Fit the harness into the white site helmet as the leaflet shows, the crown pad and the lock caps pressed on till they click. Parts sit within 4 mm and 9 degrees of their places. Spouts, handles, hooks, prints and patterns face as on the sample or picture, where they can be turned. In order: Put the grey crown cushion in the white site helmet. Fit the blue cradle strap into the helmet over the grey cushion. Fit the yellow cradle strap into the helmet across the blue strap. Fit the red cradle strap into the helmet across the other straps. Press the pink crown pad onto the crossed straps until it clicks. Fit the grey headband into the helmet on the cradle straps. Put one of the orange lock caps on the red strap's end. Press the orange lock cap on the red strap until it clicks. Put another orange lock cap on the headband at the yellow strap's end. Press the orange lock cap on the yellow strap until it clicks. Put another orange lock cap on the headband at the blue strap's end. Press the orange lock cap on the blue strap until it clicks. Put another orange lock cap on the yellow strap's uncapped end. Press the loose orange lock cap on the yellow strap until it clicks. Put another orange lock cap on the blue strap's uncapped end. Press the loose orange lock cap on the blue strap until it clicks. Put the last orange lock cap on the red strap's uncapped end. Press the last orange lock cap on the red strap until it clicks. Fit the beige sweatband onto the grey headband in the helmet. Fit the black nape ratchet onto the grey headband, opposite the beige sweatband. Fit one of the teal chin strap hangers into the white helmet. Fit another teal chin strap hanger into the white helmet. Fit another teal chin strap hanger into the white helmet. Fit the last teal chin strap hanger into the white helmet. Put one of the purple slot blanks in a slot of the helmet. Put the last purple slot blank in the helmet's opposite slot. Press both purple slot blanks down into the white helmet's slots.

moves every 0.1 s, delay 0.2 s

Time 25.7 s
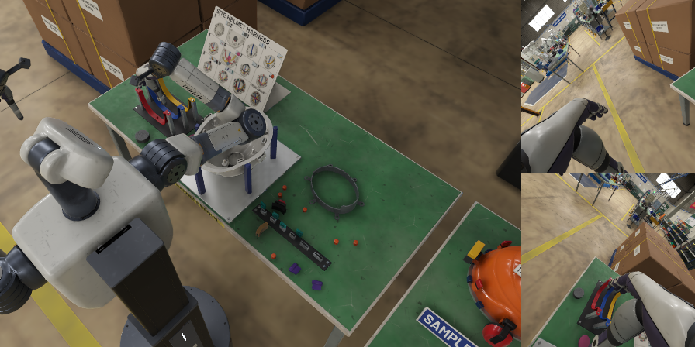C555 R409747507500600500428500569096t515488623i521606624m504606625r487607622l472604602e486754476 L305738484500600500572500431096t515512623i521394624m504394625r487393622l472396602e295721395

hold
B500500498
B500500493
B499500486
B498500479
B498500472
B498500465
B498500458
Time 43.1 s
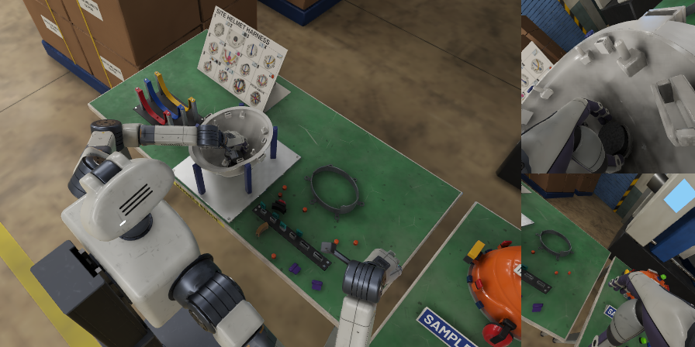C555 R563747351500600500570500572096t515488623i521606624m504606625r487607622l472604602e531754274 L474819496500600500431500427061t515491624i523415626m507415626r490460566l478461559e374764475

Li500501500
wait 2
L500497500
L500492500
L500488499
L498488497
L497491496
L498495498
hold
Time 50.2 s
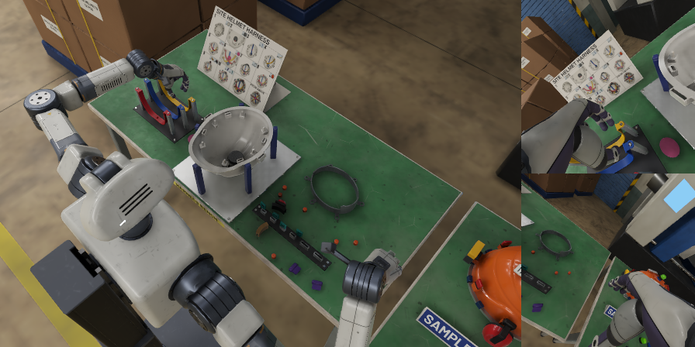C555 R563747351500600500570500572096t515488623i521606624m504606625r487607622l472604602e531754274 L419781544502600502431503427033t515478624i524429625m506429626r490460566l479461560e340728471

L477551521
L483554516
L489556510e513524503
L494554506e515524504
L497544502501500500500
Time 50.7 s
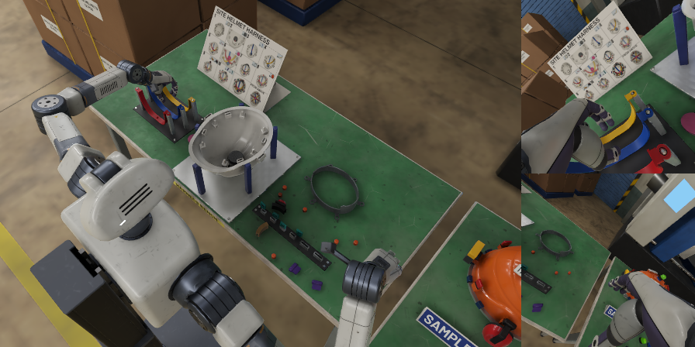C555 R563747351500600500569500572096t515488623i521606624m504606625r487607622l472604602e531754274 L406802556503600502431504428033t515478624i524429625m506429626r490460566l479461560e343736472

L499532501
L500516500
hold
L500500500
hold
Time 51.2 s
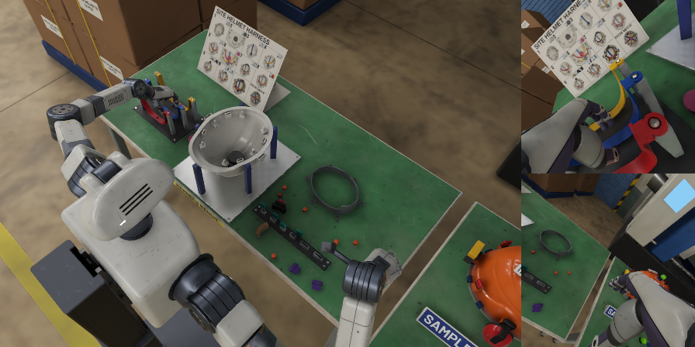C555 R563747351500600500570500572096t515488623i521606624m504606625r487607622l472604602e531754274 L404822557503600503431505428033t515478624i524429625m506429626r490460566l479461560e348745473

hold
L500507500500501500500
L500514500
L501518500
L501514500500500501500
L500508500
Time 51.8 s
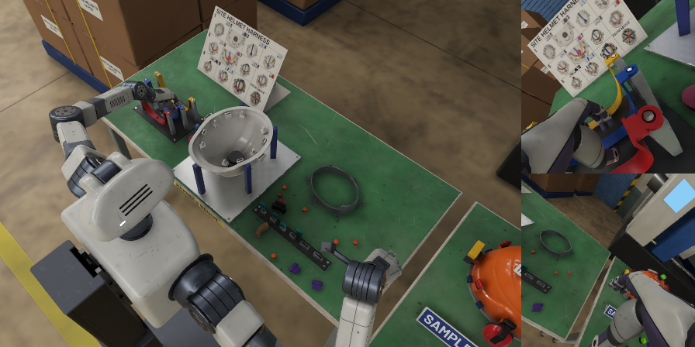C555 R563747351500600500570500572096t515488623i521606624m504606625r487607622l472604602e531754274 L404825557503600503430505428033t515478624i524429625m506429626r490460566l479461560e349746473

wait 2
L500501500
L500502501
hold
Lt500499500
hold
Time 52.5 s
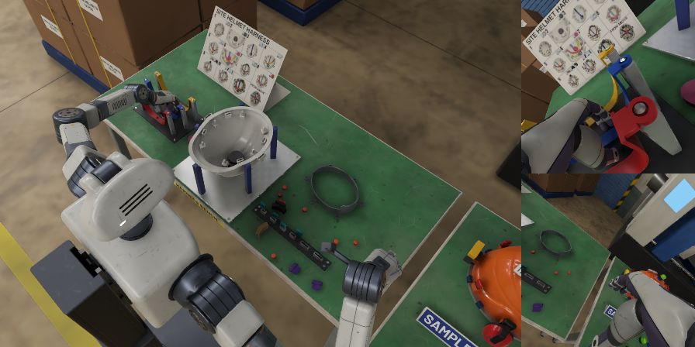C555 R563747351500600500569500572096t515488623i521606624m504606625r487607622l472604602e531754274 L404828557502600503431504428033t515478624i524429625m506429626r490460566l479461560e351749473

hold
L500499500
L500497500
hold
L500498500
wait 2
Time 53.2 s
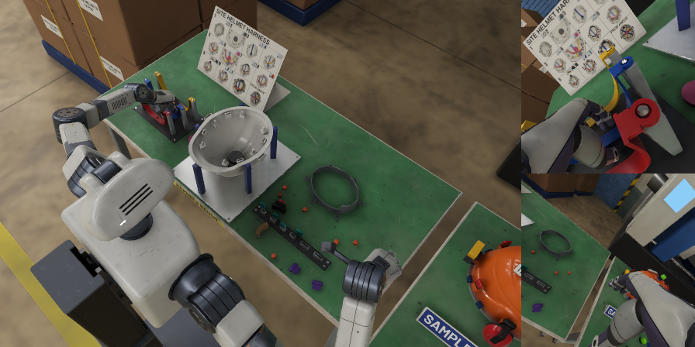C555 R563747351500600500570500572096t515488623i521606624m504606625r487607622l472604602e531754274 L404827558502600503431504428033t515477624i524429625m506429626r490460566l479461560e351748473

hold
L500500500500500499500t500495500i500505500m500506500
hold
L500500500i500505500m500506500
Lt500496500i500505500m500506500
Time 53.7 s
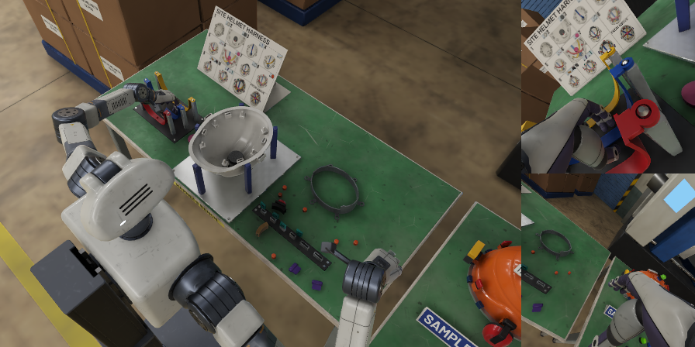C555 R563747351500600500570500572096t515488623i521606624m504606625r487607622l472604602e531754274 L404827558503600503431504428031t515476624i524430625m506430626r490460566l479461560e350748473

Lt500496500i500505500m500506500
Lt500496500i500505500m500506500
Lt500501500i499505500m500501499
Lt500498500i499500500m500502499r500500499
Ll500500499
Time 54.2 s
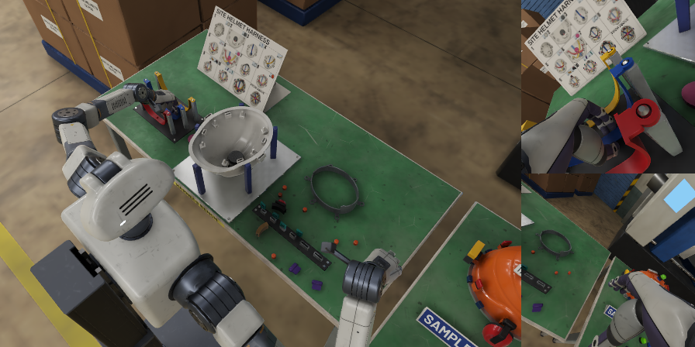C555 R563747351500600500570500572096t515488623i521606624m504606625r487607622l472604602e531754274 L404827558503600503431505428017t515471625i524438626m506439626r490460566l479461560e350748473

Lt500497499r500500498
Ll500500499
hold
hold
L500489500500501500500
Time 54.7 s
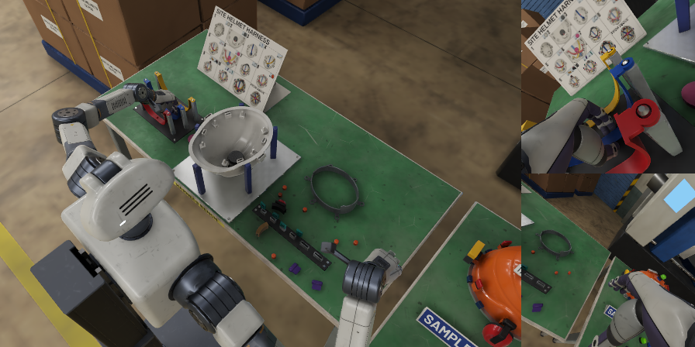C555 R563747351500600500570500572096t515488623i521606624m504606625r487607622l472604602e531754274 L404827558503600503431505428018t515472624i523438626m506439626r490460565l479461559e350748473

L501476500500502500500
L501458500500506500500
L502448497500509500500
L505441494500512500500
L510440489500512500500
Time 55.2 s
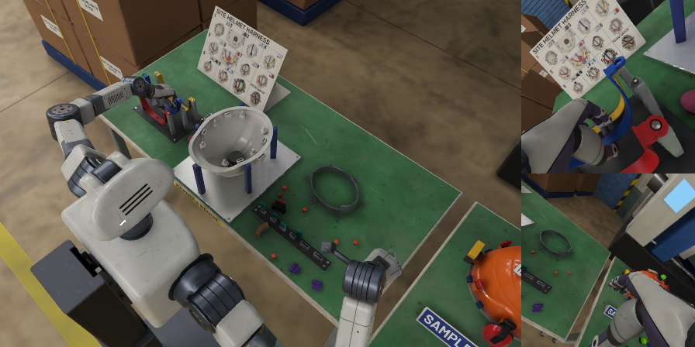C555 R563747351500600500570500572096t515488623i521606624m504606625r487607622l472604602e531754274 L405816557503600503427504432018t515472624i523438626m506439626r490460564l479461559e348744473

L516444483499513500500
L522448478499513500500
L529454471500513500500
L533460467500512500500
L537469462499512499500
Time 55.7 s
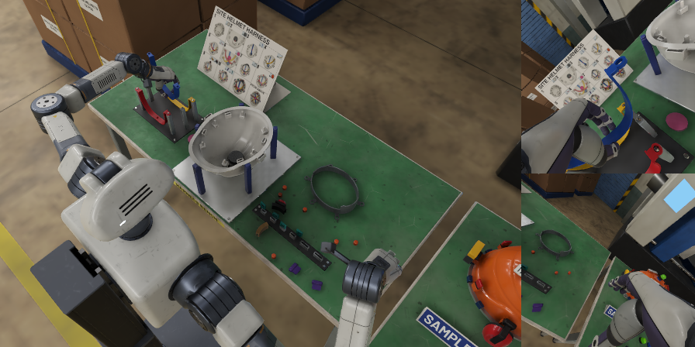C555 R563747351500600500570500572096t515488623i521606624m504606625r487607622l472604602e531754274 L412789550504600502414504448018t515472624i523438626m506439626r490460564l479461559e343733472

L540476460499512499500
L542483458500513500500e507500505
L543488457500513500500
L543489456499513500500
L543491456499512500500
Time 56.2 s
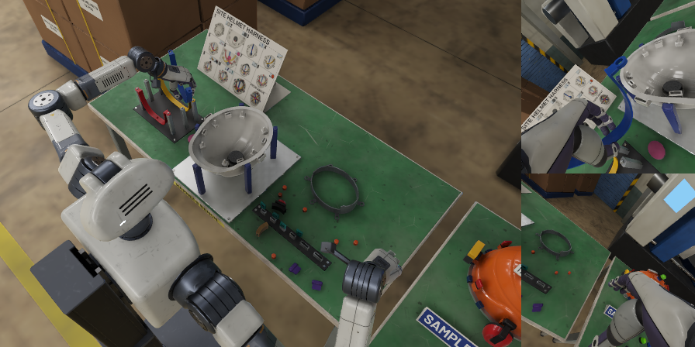C555 R563747351500600500570500572096t515488623i521606624m504606625r487607622l472604602e531754274 L431776532504600502406504467018t515472624i523438626m506439626r490460564l479461559e342731473

L543491457500512500500
L543494456500512499500
L543500456499513499500
L543508456499513500500
L541520459500513500500
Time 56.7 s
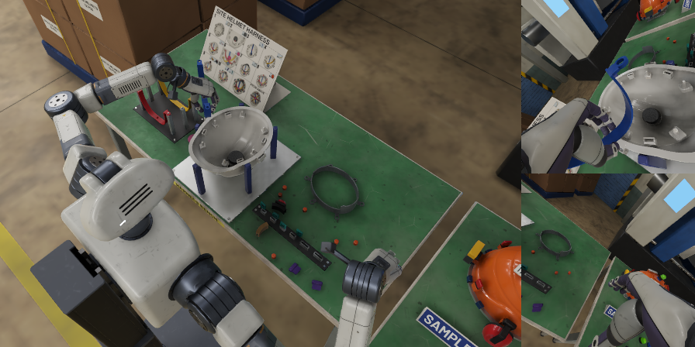C555 R563747351500600500570500572096t515488623i521606624m504606625r487607622l472604602e531754274 L452772511505600501401505487018t515472624i523438626m506439626r490460564l479461559e351736477

L536532463500513500500
L528544472500512500500e521522501
L520553479500512500500e518523498
L513557487500512500500e513522496
L507556493500512499500
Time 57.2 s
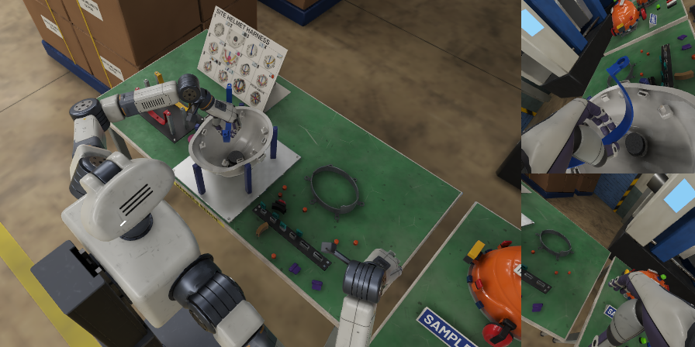C555 R563747351500600500569500572096t515488623i521606624m504606625r487607622l472604602e531754274 L470786494504600500400504509018t515472624i523438626m506439626r490460564l479461559e364747480

L503546497500509499500
L500534499500506500500
L500518500
hold
hold
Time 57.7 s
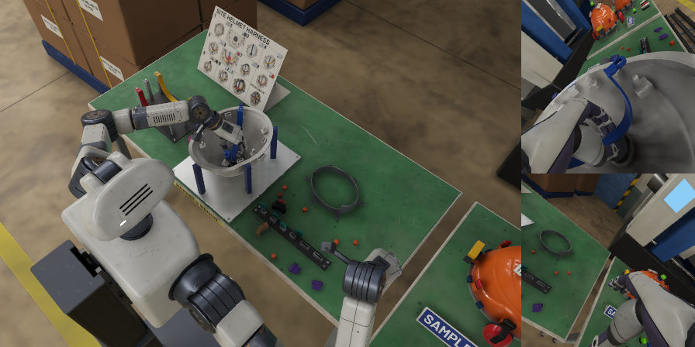C555 R563747351500600500570500572096t515488623i521606624m504606625r487607622l472604602e531754274 L473808491504600499403504524018t515472624i523438626m506439626r490460564l479461559e369756478

hold
L499501500501502499500
L499502500501503497500
L500503500501504497500
L500502500501503497500
hold
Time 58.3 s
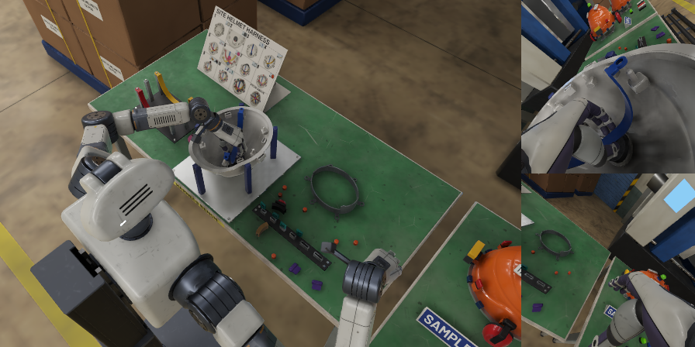C555 R563747351500600500570500572096t515488623i521606624m504606625r487607622l472604602e531754274 L473809491506600500404506526018t515472624i523438626m506439626r490460564l479461559e369757478

hold
hold
L500501501
L500504501501501500500
L501506500
